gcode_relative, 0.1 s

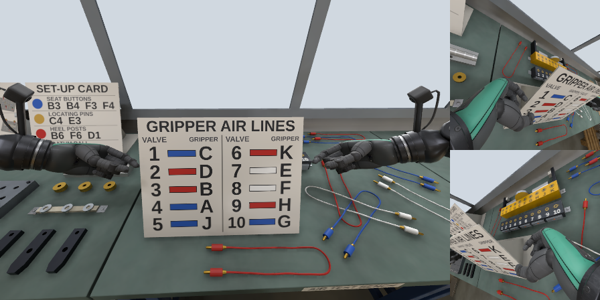R 490 -264 170, -18 93 -33, 87 0 -49, 22, tips 15 20 124, 16 71 125, 7 43 74, -10 40 66, -21 39 59. L 483 205 175, -19 -92 -34, -87 0 49, 17, tips 16 -24 124, 16 -68 124, 6 -43 73, -10 -40 65, -21 -39 59. Base. Camera 192 -4 426, 81 -4 -58, -4 -100 1

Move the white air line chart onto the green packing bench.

T1 G91 G1 X0.0 Y0.0 Z0.0 A0.0 B0.0 C0.0 S24.4
T2 G91 G1 X-0.5 Y0.7 Z-0.5 A-0.2 B0.2 C-0.2 S24.2
